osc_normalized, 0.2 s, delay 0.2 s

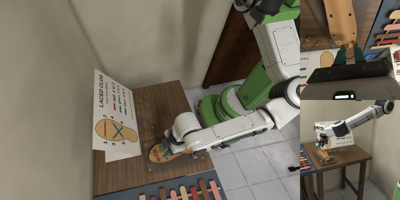R 732 376 103, 39 14 -91, -19 98 6, 26. Base. Camera 772 521 790, -2 -53 -85, -98 16 -7

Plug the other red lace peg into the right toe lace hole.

[0.056, -0.038, 0.065, 0.049, -0.185, 0.113, 0.44, 0.000, 0.000, 0.000]
